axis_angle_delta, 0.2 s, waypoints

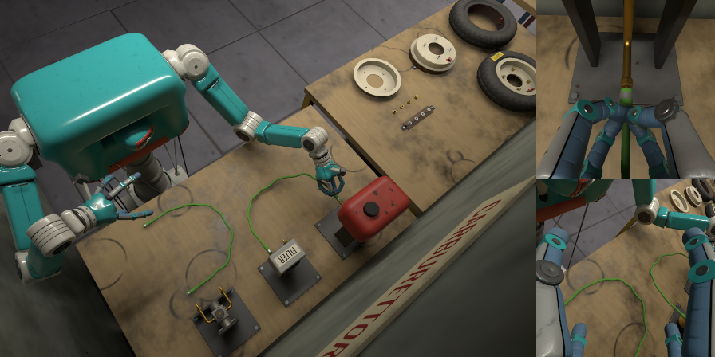R 318 -93 309, -23 79 -56, 97 23 -8, 126, tips 0 -73 123, 72 0 123, 0 72 123, -72 0 123. L 609 472 101, 74 0 -67, 48 -70 53, 2, tips 0 4 117, 6 0 117, 0 -12 121, -12 0 121. Base. Camera 756 -68 1164, -28 32 -90, 61 79 9

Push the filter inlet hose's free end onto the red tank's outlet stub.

right position: 0.3 0.0 -0.1; rotation: 0.00 1.00 -0.01 0.1
left position: 1.3 -0.2 0.0; rotation: 0.10 -0.90 -0.43 0.7; gripper: 0.0; thumb: 0.0 -1.8 -1.5; index: -3.0 0.0 -2.8; middle: 0.0 3.7 -3.6; ring: 3.8 0.0 -3.7
base: 0.0 0.0 0.0
